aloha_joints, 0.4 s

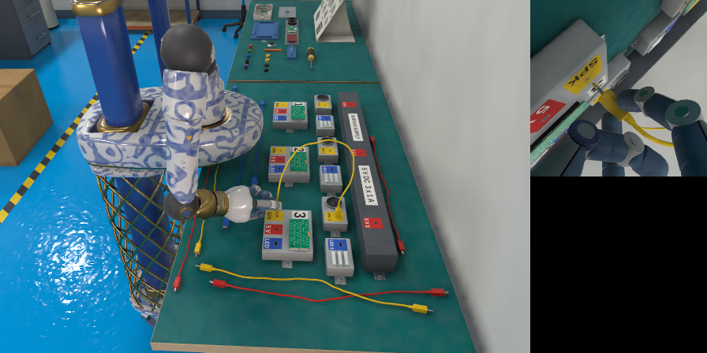R joints 78 60 -10 117 -113 -77 -9, 278 -249 73, 79 47 -39, 25 33 91, 17, tips 0 28 102, 14 -1 145, -9 -2 143. Torso joints 591. Base. Camera 311 -1061 780, -6 79 -61, 100 6 -2
[1.358, 1.049, -0.174, 2.036, -1.972, -1.337, -0.160, 0.12, 0.000, 0.028, 0.102, 0.014, -0.001, 0.145, -0.009, -0.002, 0.143, 0.591, 0.000, 0.000, 0.000]

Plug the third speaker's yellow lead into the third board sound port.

[1.360, 1.083, -0.169, 2.018, -1.963, -1.330, -0.174, 0.12, 0.000, 0.028, 0.102, -0.009, -0.003, 0.133, 0.011, -0.004, 0.131, 0.591, 0.000, 0.000, 0.000]
